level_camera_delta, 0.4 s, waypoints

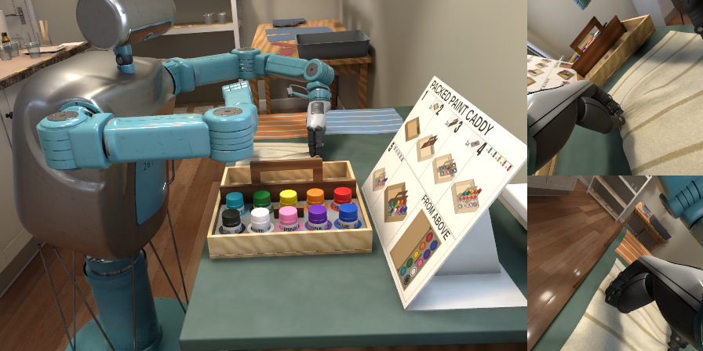R -90 497 1223, 0 100 2, 10 -2 99, 0, tips 15 38 123, 21 50 125, 5 50 124. L 109 499 1200, 0 100 -1, 10 1 100, 0, tips 18 -43 123, 23 -55 126, 4 -51 123. Base. Camera 518, -3 42 90, 100 7 0

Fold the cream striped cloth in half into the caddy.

R501500502500500500569t500466502i500540501m499539501 L500495500t501476488i497520491m500504497 B500500500
